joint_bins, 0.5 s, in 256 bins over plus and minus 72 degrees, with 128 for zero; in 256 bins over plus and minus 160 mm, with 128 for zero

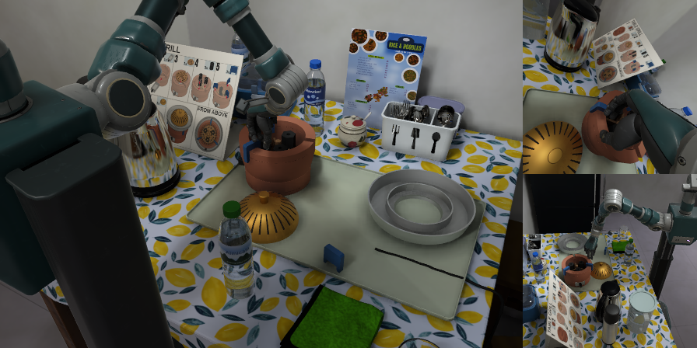R joints -30 127 -93 115 98 67 24, 91 -567 200, 1 -2 -100, 93 -36 2, 28, tips 15 25 124, 24 68 126, 7 68 126, -10 40 66, -21 39 59. Torso joints 808. Base. Camera -560 183 845, 53 -60 -60, -77 -63 -4

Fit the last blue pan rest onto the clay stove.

133 103 104 140 161 143 131 74 128 128 128 128 128 128 128 128 128 128 128 128 128 128 128 128 128 128 128
